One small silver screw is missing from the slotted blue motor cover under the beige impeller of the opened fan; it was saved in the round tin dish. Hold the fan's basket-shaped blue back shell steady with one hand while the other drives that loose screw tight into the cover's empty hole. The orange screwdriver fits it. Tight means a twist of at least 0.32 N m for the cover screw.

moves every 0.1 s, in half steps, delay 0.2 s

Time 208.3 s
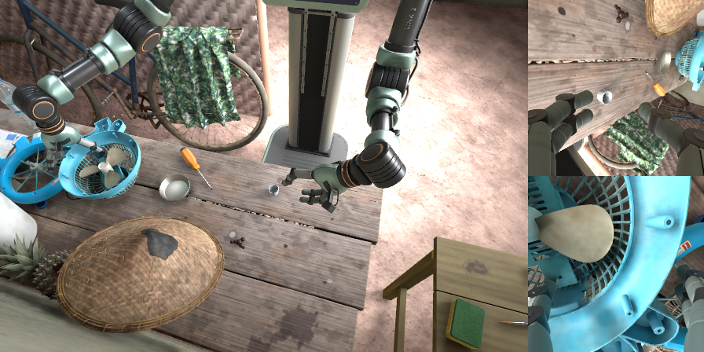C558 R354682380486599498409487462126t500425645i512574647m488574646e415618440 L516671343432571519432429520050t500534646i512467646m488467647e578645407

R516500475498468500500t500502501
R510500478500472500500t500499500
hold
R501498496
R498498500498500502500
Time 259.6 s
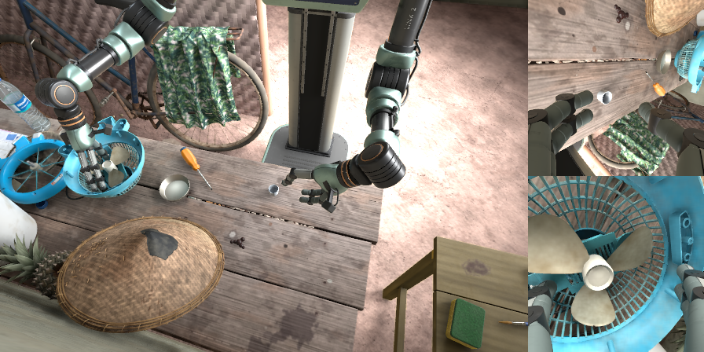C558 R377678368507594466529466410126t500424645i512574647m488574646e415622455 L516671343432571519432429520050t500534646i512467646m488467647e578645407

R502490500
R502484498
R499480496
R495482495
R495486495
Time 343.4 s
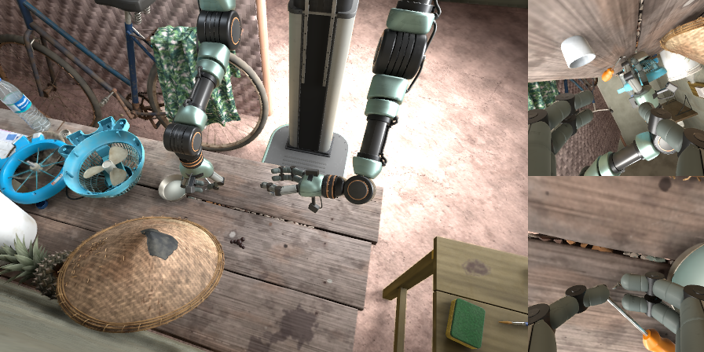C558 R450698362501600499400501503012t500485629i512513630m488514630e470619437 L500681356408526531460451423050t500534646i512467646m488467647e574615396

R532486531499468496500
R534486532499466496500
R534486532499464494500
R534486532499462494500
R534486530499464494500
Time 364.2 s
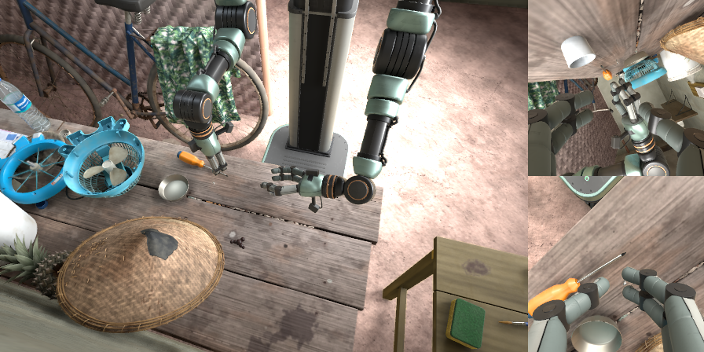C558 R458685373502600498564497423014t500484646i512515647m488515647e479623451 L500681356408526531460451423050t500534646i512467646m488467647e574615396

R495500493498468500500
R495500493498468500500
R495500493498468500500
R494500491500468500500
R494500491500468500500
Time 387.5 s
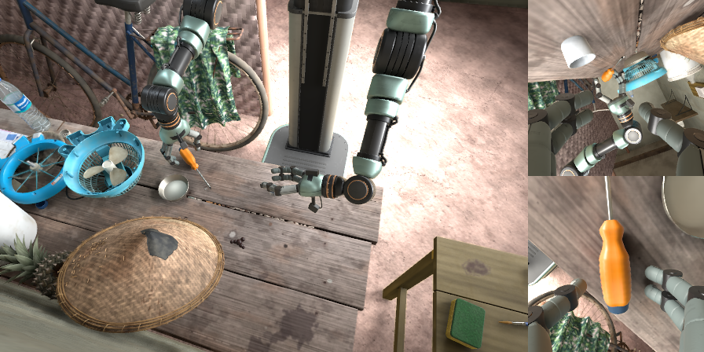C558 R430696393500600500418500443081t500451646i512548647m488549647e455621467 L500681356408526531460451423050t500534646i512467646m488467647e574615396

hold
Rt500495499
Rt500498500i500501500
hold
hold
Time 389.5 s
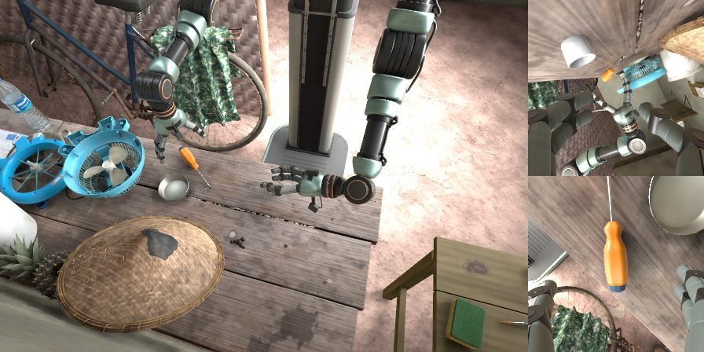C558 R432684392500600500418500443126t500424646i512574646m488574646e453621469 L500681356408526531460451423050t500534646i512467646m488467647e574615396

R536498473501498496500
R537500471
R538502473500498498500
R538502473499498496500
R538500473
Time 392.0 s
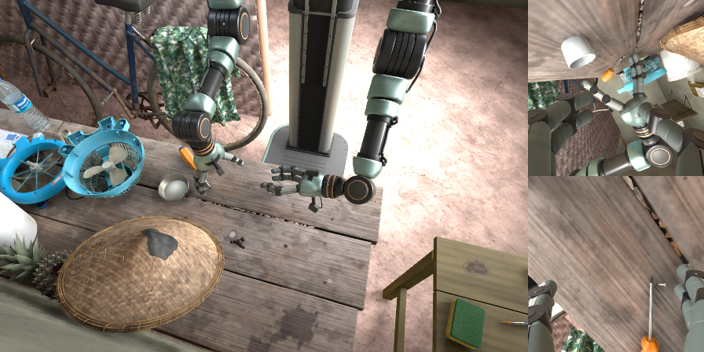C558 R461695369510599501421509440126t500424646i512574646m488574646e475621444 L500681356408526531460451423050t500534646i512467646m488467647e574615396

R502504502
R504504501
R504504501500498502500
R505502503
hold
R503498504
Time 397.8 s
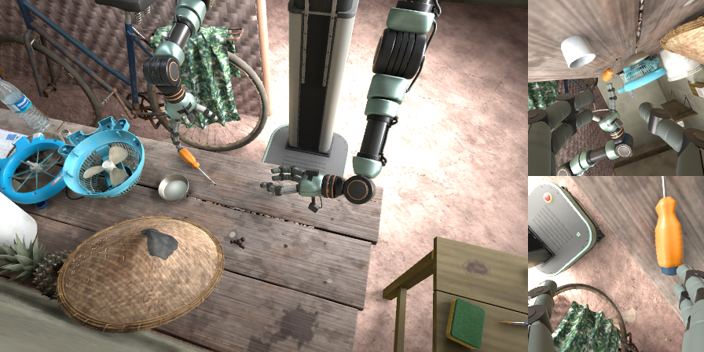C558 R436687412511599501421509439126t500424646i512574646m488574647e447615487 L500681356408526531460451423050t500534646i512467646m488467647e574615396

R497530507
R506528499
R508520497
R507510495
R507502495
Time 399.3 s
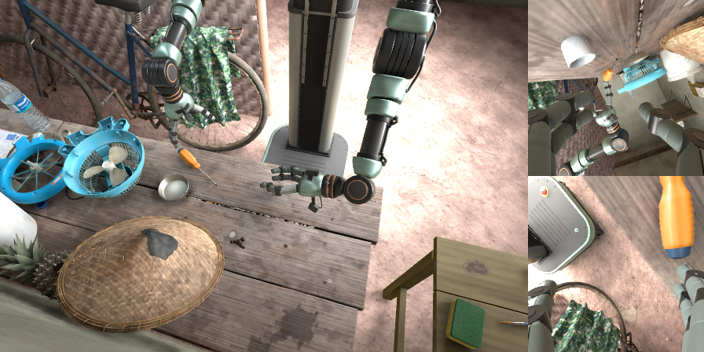C558 R436687412510599501421509439126t500424646i512574646m488574647e447614488 L500681356408526531460451423050t500534646i512467646m488467647e574615396

R551490436
R556498429
R556500427
R556500429
R556500429
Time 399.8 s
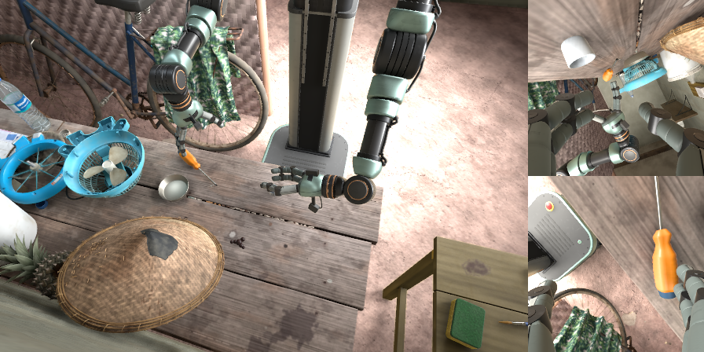C558 R448686396511599501421509439126t500424646i512574646m488574647e462622472 L500681356408526531460451423050t500534646i512467646m488467647e574615396

R555502431
R553502433
R549504436
R538512450
R526520465
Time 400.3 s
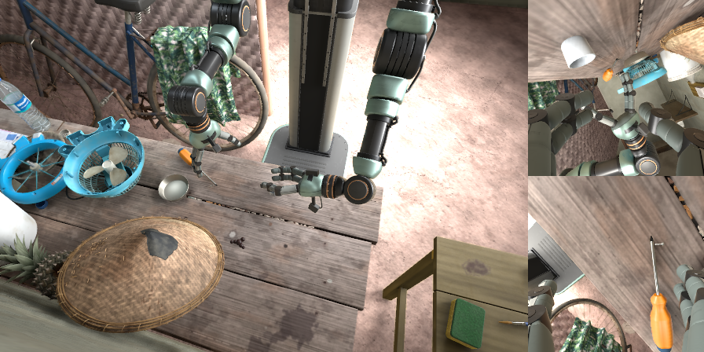C558 R462687378510599502421509439126t500424646i512574646m488574647e477623453 L500681356408526531460451423050t500534646i512467646m488467647e574615396

R515524479
R508526486
R504524491
R503520493
R501510496
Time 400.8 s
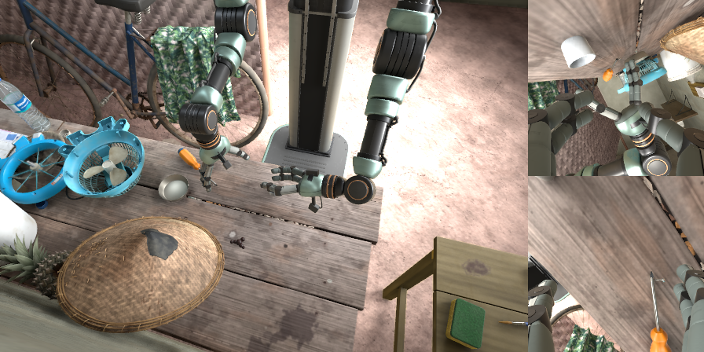C558 R466693371510599502421509439126t500424646i512574646m488574647e480622447 L500681356408526531460451423050t500534646i512467646m488467647e574615396

R502502500
hold
R500498502
hold
R500500502
R500504502
R502504502
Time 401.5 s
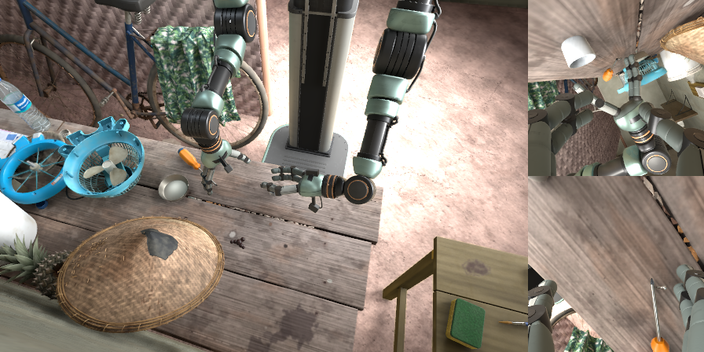C558 R466695371510599501421509439126t500424646i512574646m488574647e479622446 L500681356408526531460451423050t500534646i512467646m488467647e574615396

R502504502
R503502504500502502500
R503502506
hold
hold
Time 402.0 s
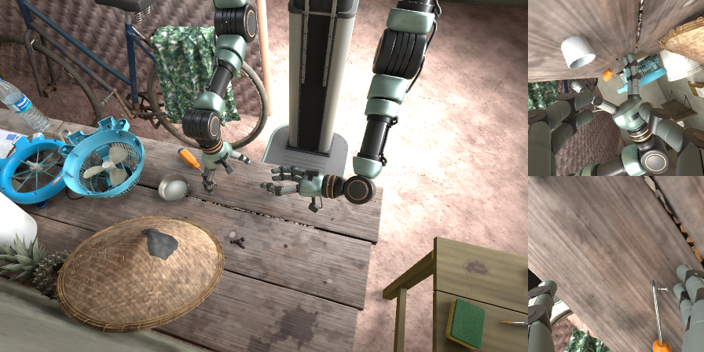C558 R466696371510600501421508440126t500424646i512574646m488574647e480622446 L500681356408526531460451423050t500534646i512467646m488467647e574615396

hold
R500498502500496498500
R499496504500494498500
R497496505500492498500
R495496505502490498500
R493496505502488500500
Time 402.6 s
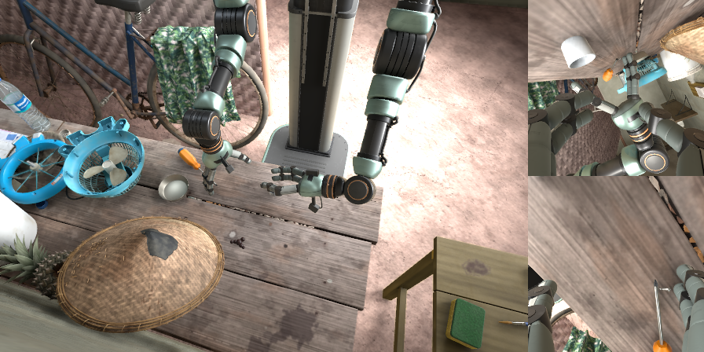C558 R466696372511599502424510436126t500424646i512574646m488574647e479622446 L500681356408526531460451423050t500534646i512467646m488467647e574615396

R493494507502486500500
R493496507502486498500
R493496507502488498500
R495496507502488498500
R497496507502488498500
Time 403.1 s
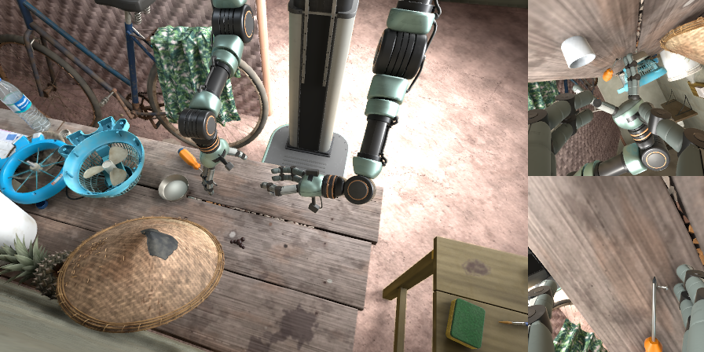C558 R464695373512599505431512429126t500424646i512574646m488574647e477622446 L500681356408526531460451423050t500534646i512467646m488467647e574615396

R497496505500490498500
R497496505500492500500
R499498504
R503502504
R503502506
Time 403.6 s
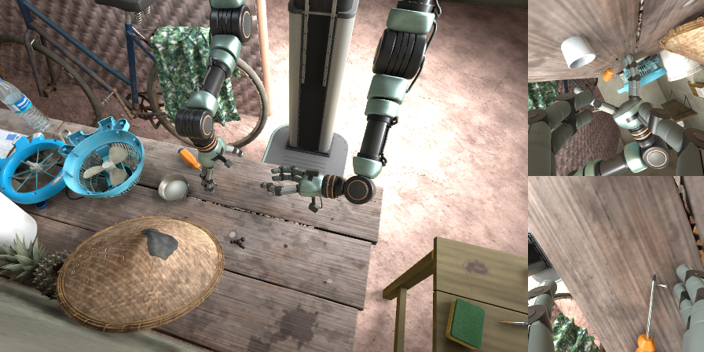C558 R464695374512599506437513423126t500424646i512574646m488574647e477622446 L500681356408526531460451423050t500534646i512467646m488467647e574615396

R503500506
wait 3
R500500502
hold
R503500504
R505500505
R505498505
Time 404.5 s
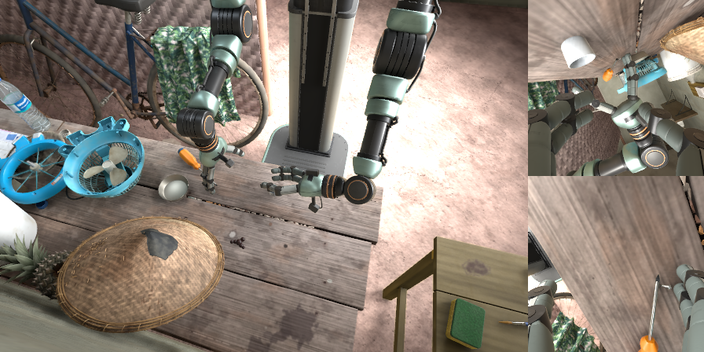C558 R464695375512599506437513423126t500424646i512574646m488574647e477622447 L500681356408526531460451423050t500534646i512467646m488467647e574615396

R505498505
R507496507
R510496508
R510496508
R510494508
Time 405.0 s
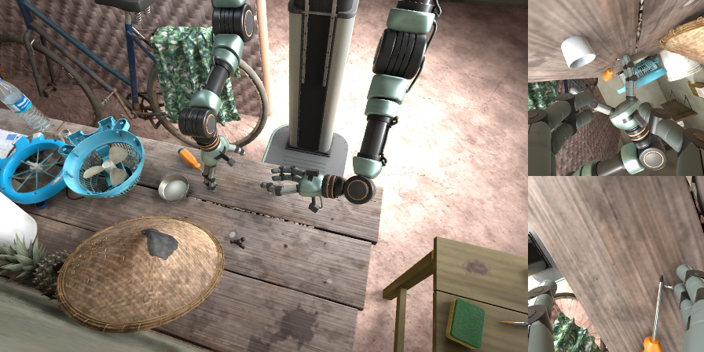C558 R465695376512599506437513423126t500424646i512574646m488574647e479622448 L500681356408526531460451423050t500534646i512467646m488467647e574615396

R508492509
R508494509
R508494509
R508494509
R508494509
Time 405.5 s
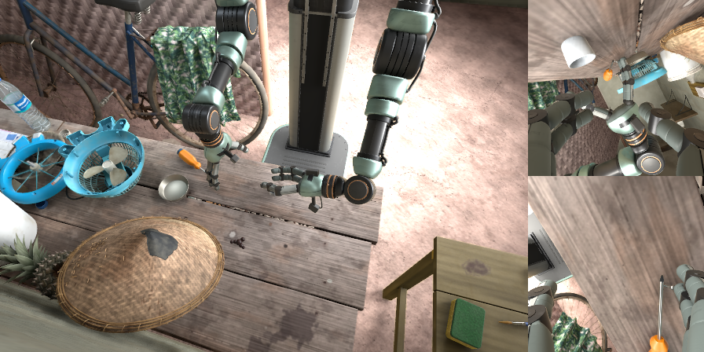C558 R468694378512599506437513423126t500424646i512574646m488574647e481622450 L500681356408526531460451423050t500534646i512467646m488467647e574615396

R508494509
R508494509
R505496507
R505498507
R505498507
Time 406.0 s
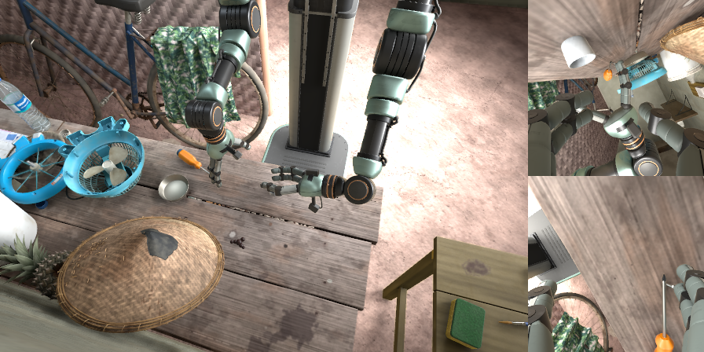C558 R469693380512599506437513423126t500424646i512574646m488574647e483622452 L500681356408526531460451423050t500534646i512467646m488467647e574615396

R503498508
R503498506
R503498504m500499500
R503498504
hold
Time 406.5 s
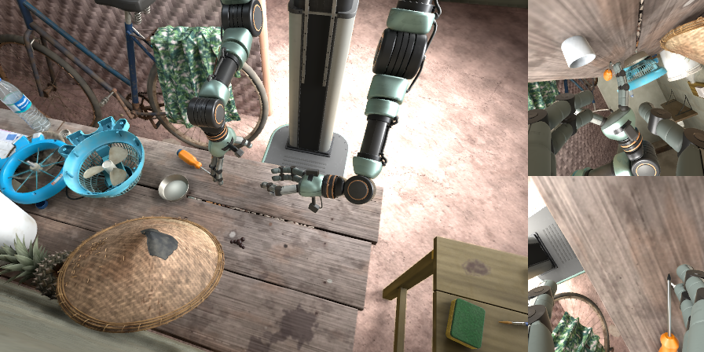C558 R470693381512599506437512423126t500424646i512574646m488574647e484622453 L500681356408526531460451423050t500534646i512467646m488467647e574615396

hold
hold
R500498502
R500496502
hold
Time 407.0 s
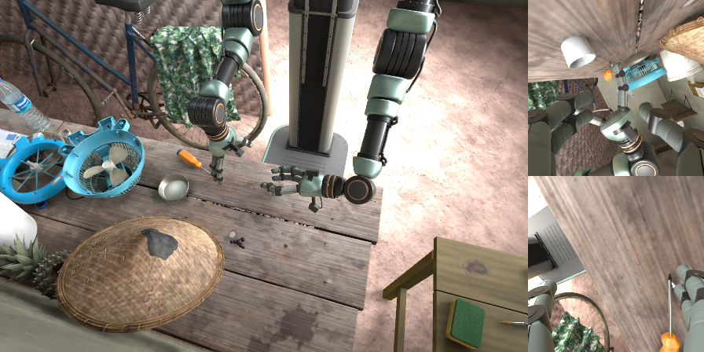C558 R471693381512599506437513423126t500424646i512574646m488574646e484622453 L500681356408526531460451423050t500534646i512467646m488467647e574615396

R500494500
R498492500
R498488500
R498488500
R498490500
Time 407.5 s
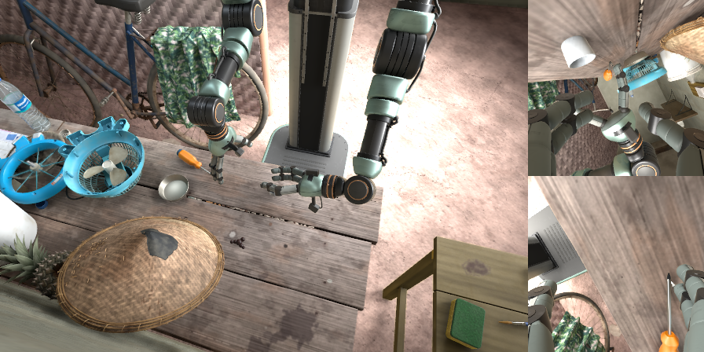C558 R470692381512599506437513423126t500424646i512574646m488574647e484622453 L500681356408526531460451423050t500534646i512467646m488467647e574615396

R498492500
hold
R500498502
hold
hold
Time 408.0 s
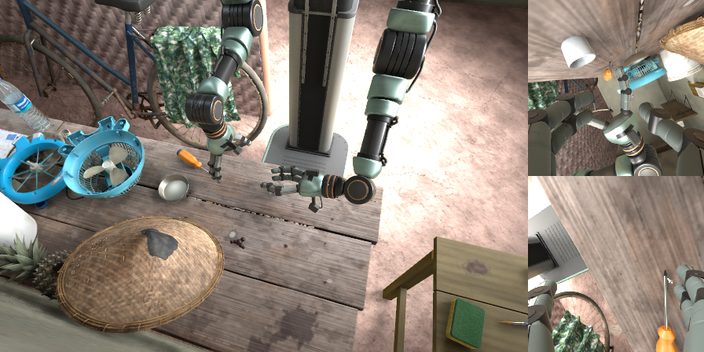C558 R470690381512599506437513423126t500424646i512574646m488574647e484622453 L500681356408526531460451423050t500534646i512467646m488467647e574615396

hold
hold
R489498508
R477498516
R463498523
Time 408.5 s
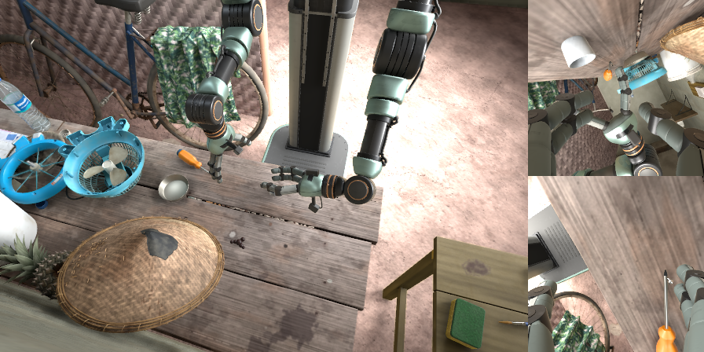C558 R470690381512599506437513423126t500424646i512574646m488574647e483623454 L500681356408526531460451423050t500534646i512467646m488467647e574615396

R462500523
R465504523
R471510519
R484518511
R495522507
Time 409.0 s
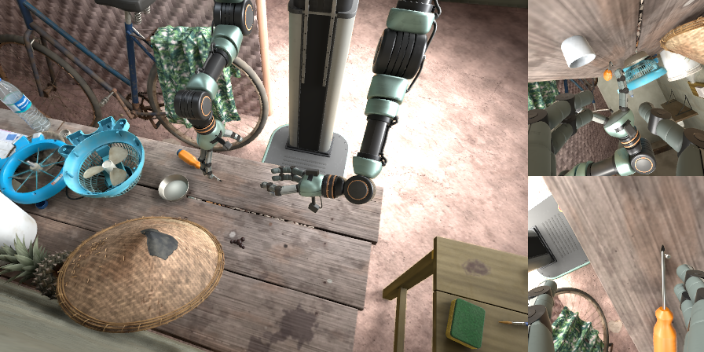C558 R460691386512599506437513423126t500424646i512574646m488574647e475624459 L500681356408526531460451423050t500534646i512467646m488467647e574615396

R503514506
R505504507
R508500509
R508498511
R508498511
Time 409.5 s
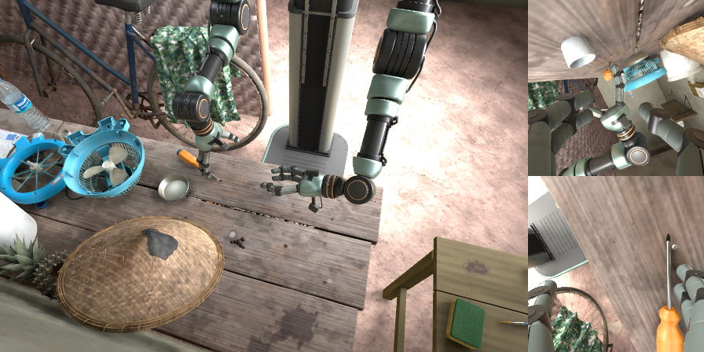C558 R460694388512599506437513423126t500424646i512574646m488574647e475624460 L500681356408526531460451423050t500534646i512467646m488467647e574615396

R508498511
R510498512
R510496512
R508488509
R503480506
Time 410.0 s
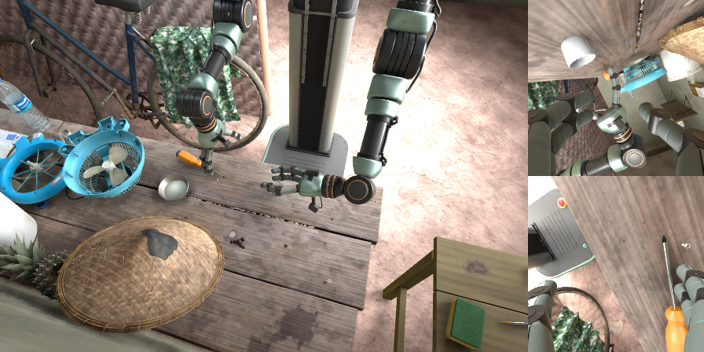C558 R462694391512599506437513423126t500424646i512574646m488574647e477624463 L500681356408526531460451423050t500534646i512467646m488467647e574615396

R500476502
R500478500
R500486500
hold
hold
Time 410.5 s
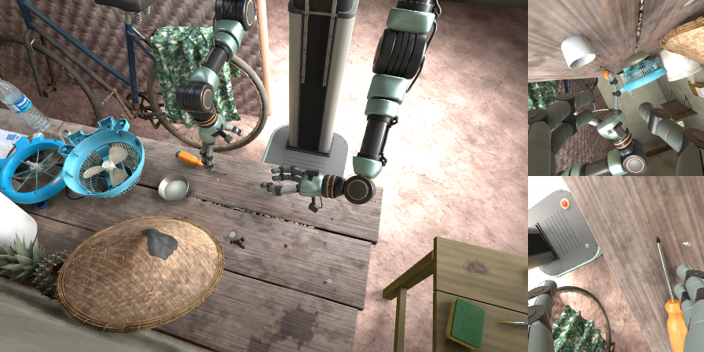C558 R463690391512599506437513423126t500424646i512574646m488574647e478624463 L500681356408526531460451423050t500534646i512467646m488467647e574615396

hold
R500496500500502500500t500506500i500494500m500495500
R499494496500506502500
R499490494499512504500i500495500m500495500
R499490492497516507500t500503500i500495500m500496500
R498488490497522509500t500503500i500495500m500496500
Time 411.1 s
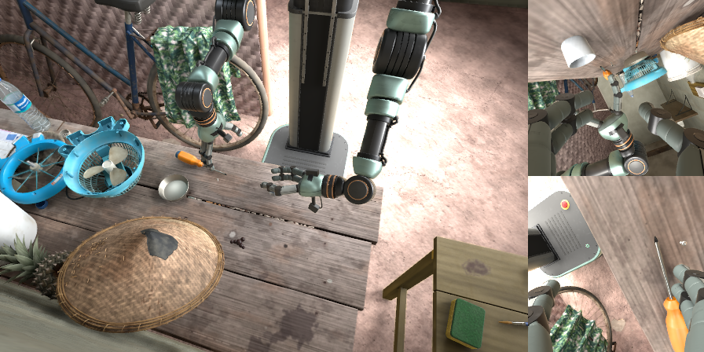C558 R463689390511599506433512426121t500430646i512568647m488569647e479623463 L500681356408526531460451423050t500534646i512467646m488467647e574615396

R498484488497526509500t500503500i500495500m500496500
R498482488497526509500t500503500i500495500m500496500
R498484488497526509500t500503500i500495500m500496500
R498486488497526509500t500503500i500495500m500496500
R498488488497528509500t500503500i500495500m500496500
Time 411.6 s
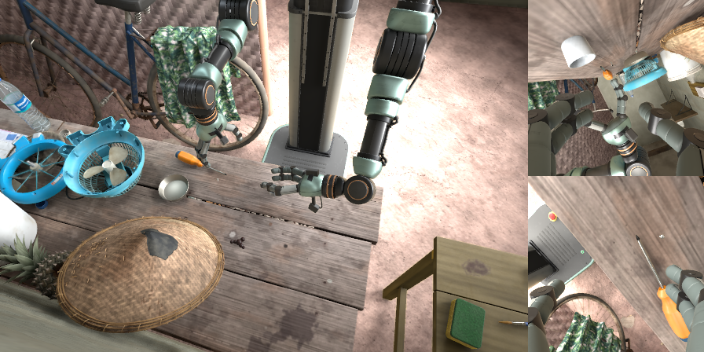C558 R462685387505600502420505441111t500434646i512561647m488563647e482623462 L500681356408526531460451423050t500534646i512467646m488467647e574615396

R496492491497528507500t500503500i500495500m500496500
R496494491499528504500t500503500i500495500m500496500
R497498492498528500500t500504500i500495500m500496500
R499500492498530500500t500504499i500495500m500496500
R497500494500530500500t500504499i500495500m500496500
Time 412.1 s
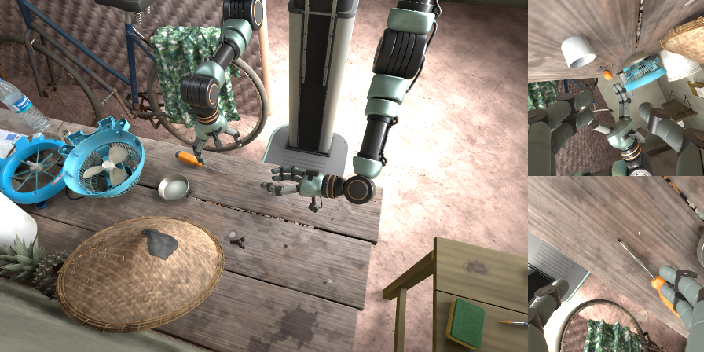C558 R461683384500600500407500463100t500439646i512554647m488557647e484623460 L500681356408526531460451423050t500534646i512467646m488467647e574615396

R499498492500528500500t500504500i500495500m500496500
R499500492500528500500t500504500i500495500m500496500
R499500492498528500500t500504500i500495500m500496500
R497500494498528500500t500504500i500495500m500496500
R497500494500530500500t500504500i500495500m500496500
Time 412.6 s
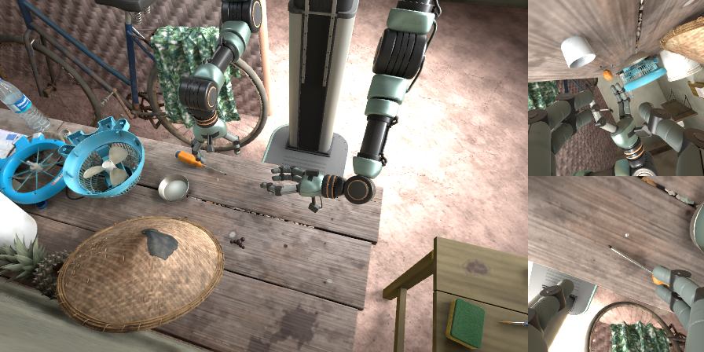C558 R460684381500600499400500491086t500446646i512546647m488551647e483623458 L500681356408526531460451423050t500534646i512467646m488467647e574615396

R497500494500530498500t500504500i500495500m500496500
R497500492498528498500t500504500i500495500m500495500
R497500494498528500500t500504500i500495500m500495500
R497500494500528500500t500504500i500495500m500495500
R499500492500528500500t500504500i500495500m500495500
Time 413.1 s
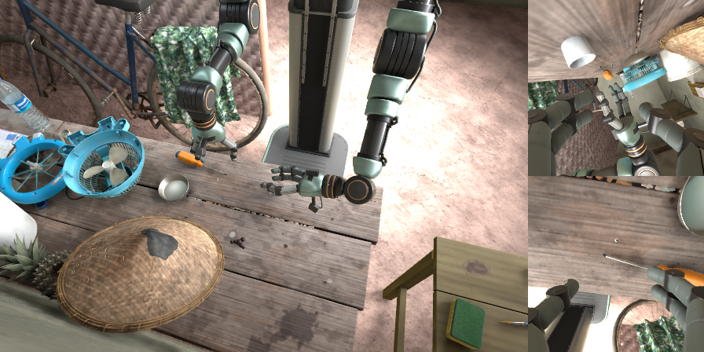C558 R459684379500600498401501516075t500451646i512540647m488546647e482623457 L500681356408526531460451423050t500534646i512467646m488467647e574615396

R499500492500528500500t500504500i500495500m500495500
R499500492498528500500t500504500i500495500m500495500
R497500494498528500500t500505500i500495500m500495500
R497500494500530500500t500505500i500495500m500495500
R497500492500530500500t500505500i500495500m500495500
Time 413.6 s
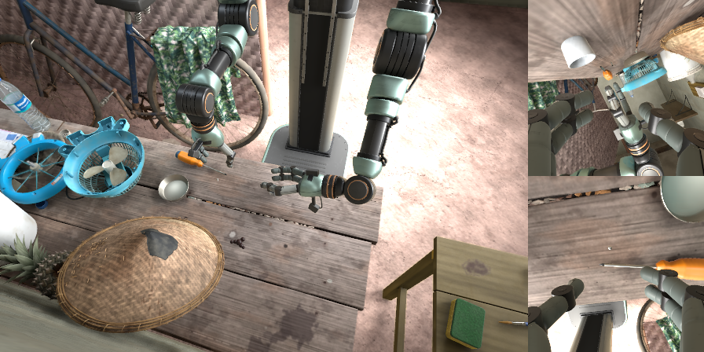C558 R458685377500600498409501541063t500457646i512533647m488539647e481623455 L500681356408526531460451423050t500534646i512467646m488467647e574615396

R497500492500528500500t500505500i500495500m500495500
R497500492498528500500t500505500i500495500m500495500
R499500494498528500500t500505500i500495500m500495500
R499500494500530500500t500505500i500495500m500495500
R499498494500528498500t500505500i500495500m500494500
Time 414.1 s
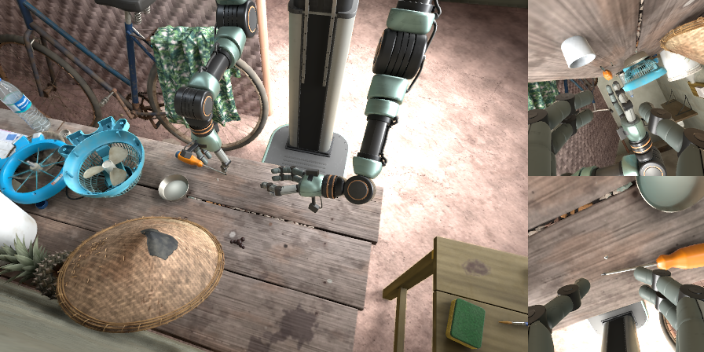C558 R457685375499600498423501563048t500464646i512526647m488532647e480623453 L500681356408526531460451423050t500534646i512467646m488467647e574615396

R497498492498528498500t500505500i500495500m500494500
R497500492498528500500t500505500i500495500m500494500
R499500492500528500500t500505500i500495500m500494500
R499500492500528500500t500505500i500495500m500494500
R499500494500528500500t500505500i500495500m500494500
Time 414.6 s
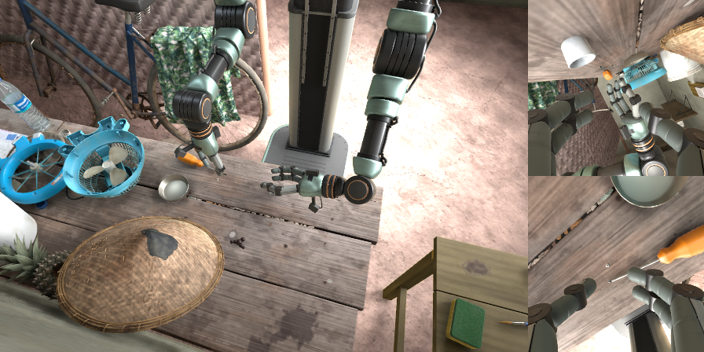C558 R457686373499600497444502583032t500472646i512519647m488523647e479623451 L500681356408526531460451423050t500534646i512467646m488467647e574615396

R497500494500530500500t500505500i500495500m500494500
R497500492498530500500t500505500i500495500m500494500
R497500492498526500500t500505500i500495500m500494500
R499500494500522500500t500505500i500495500m500494500
R499502496500518500500t500505500i500495500m500494500
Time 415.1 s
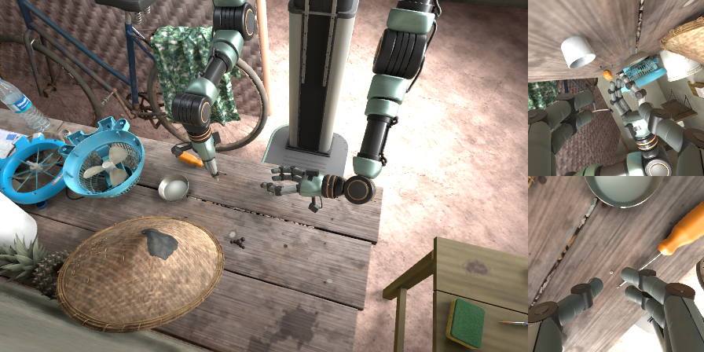C558 R456686371499600497465502594019t500478646i512512647m488516647e478622449 L500681356408526531460451423050t500534646i512467646m488467647e574615396

R500506498500516500500t500505500i500495500m500494500
R500510500500510500500t500505500i500495500m500494500
R500512500500506500500t500505500m500494500
R500514500t500505500
R500514502t500505500
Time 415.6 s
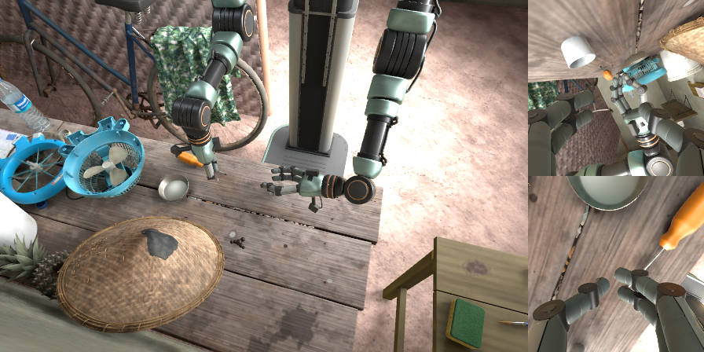C558 R456688369498600498479502598004t500486646i512505647m488507647e478622447 L500681356408526531460451423050t500534646i512467646m488467647e574615396

R502512502t500505500
R502514502500500498500t500505500
R500512500t500506498i500495498m500495498
R500510502t500512494i500490495m500490495
R500506502t500514492i500488494m500488494
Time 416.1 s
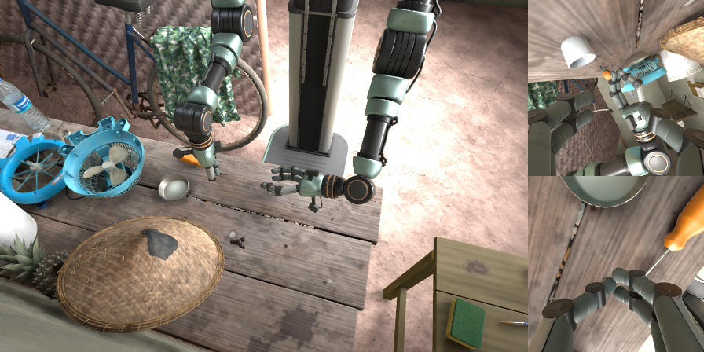C558 R456693369499600498479502598000t500493646i512504647m488504647e477622447 L500681356408526531460451423050t500534646i512467646m488467647e574615396

Rt500512493i500491495m500491495
Rt500508496i500494497m500494497
Rt500502499i500498499m500498499
Rt500499500i500501500m500501500
Rt500497500i500503500m500503500
Rt500495501i500507501m500507501
Rt500493501i500509501m500509501
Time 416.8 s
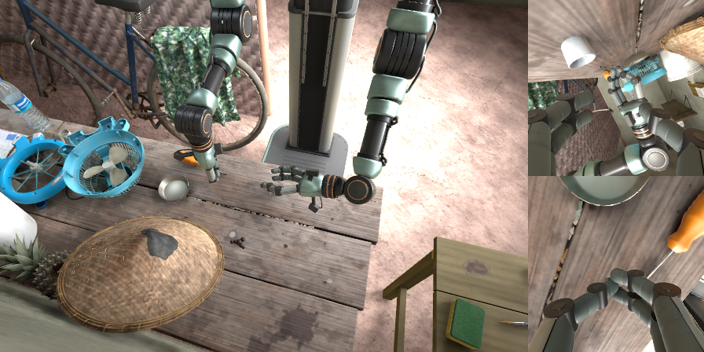C558 R456694369499600497479502598000t500493644i512503646m488503646e477622447 L500681356408526531460451423050t500534646i512467646m488467647e574615396

Rt500495501
hold
hold
hold
hold
hold
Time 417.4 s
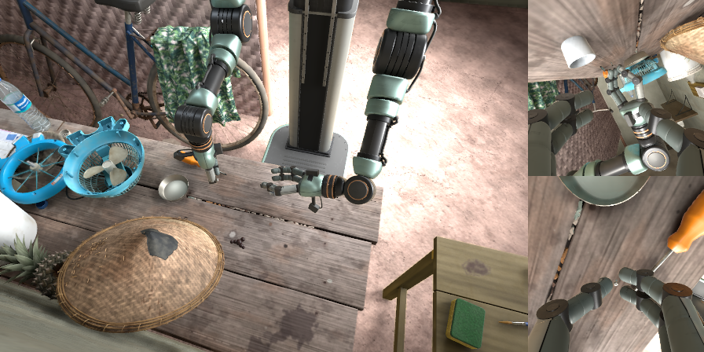C558 R456694369499600497479502598007t500488645i512512647m488512647e477622447 L500681356408526531460451423050t500534646i512467646m488467647e574615396

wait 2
R502500500502500500500
R502504500
R502504500502502500500
R502504502
R502504502
R500504502
R500504502
